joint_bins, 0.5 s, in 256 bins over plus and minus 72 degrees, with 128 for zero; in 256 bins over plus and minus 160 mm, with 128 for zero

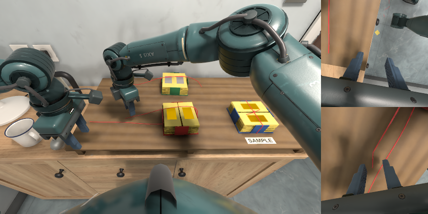R joints 106 -13 -117 61 -60 72 122, 471 119 912, 0 1 -100, -83 -56 -1, 33. L joints 105 65 -99 134 -82 89 -20, 320 228 955, -1 0 -100, -100 0 1, 44. Torso joints 354. Base. Head 0 45. Camera 110 0 1284, 71 0 -71, 0 -100 0

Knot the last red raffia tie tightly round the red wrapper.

135 151 138 154 121 133 68 116 128 128 128 127 128 128 128 103 128 128 128 128 128 128
